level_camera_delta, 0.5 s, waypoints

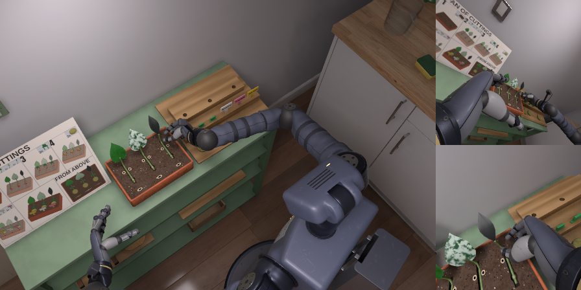R -167 1392 789, -77 63 -8, 6 19 98, 10, tips 15 29 124, 15 64 126, 6 43 74, -10 40 66, -21 39 59. L -265 1226 404, 61 19 77, 79 -6 -61, 96, tips 15 12 123, 21 -106 124, 4 -106 125, -13 -107 122, -28 -104 102. Base. Camera 1480, 2 88 47, 100 -2 0

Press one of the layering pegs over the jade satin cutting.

R529486503516485493510t500493500i500507500m500500500r500501499l500500500 L500500500 B500500500
